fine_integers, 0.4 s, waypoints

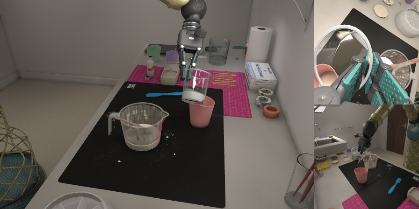R 732 -819 241, -43 -42 -80, -82 55 15, 7. Camera 207 -1438 614, 47 72 -52, 83 -55 -1
73175,-81924,24141,12424,-21828,2124,707

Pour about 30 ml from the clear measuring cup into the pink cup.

73278,-82937,22844,12508,-20994,2543,654
